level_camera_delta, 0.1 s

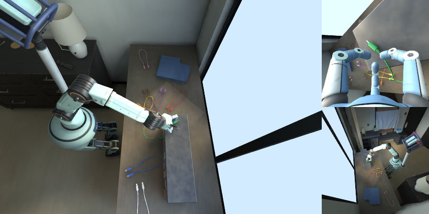R 115 938 360, 49 82 29, -72 57 -41, 23, tips 0 -20 133, 17 10 133, -17 10 132. Base. Camera 1208, 4 89 45, 100 -5 0

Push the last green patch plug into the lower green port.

R507507501500500500499t500500500i500500500m499500500
